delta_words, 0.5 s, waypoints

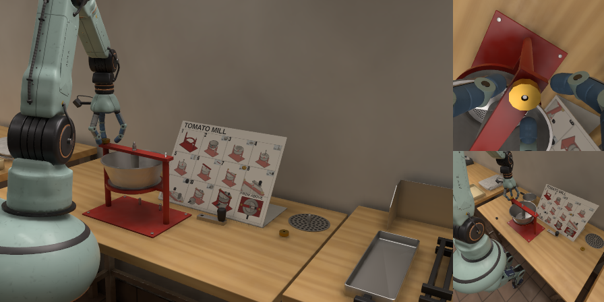R -383 373 1432, 0 100 0, 51 0 86, 48, tips 0 -32 147, 28 16 147, -28 16 146. Base. Camera 616, 1 27 96, 100 -3 0

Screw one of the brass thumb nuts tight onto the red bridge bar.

R left 3 near 5 ccw 40 close 1t500500500i500500500m500500500
